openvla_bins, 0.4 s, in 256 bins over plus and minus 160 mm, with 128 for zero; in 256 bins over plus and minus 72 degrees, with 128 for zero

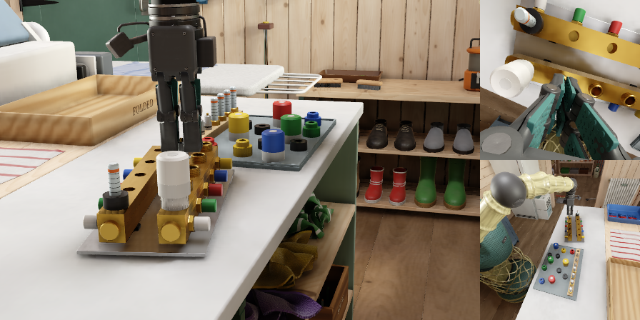R -77 -29 900, 3 96 28, 10 -28 95, 3. Camera 350, -2 -96 -28

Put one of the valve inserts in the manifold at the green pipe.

128 144 133 128 128 128 0
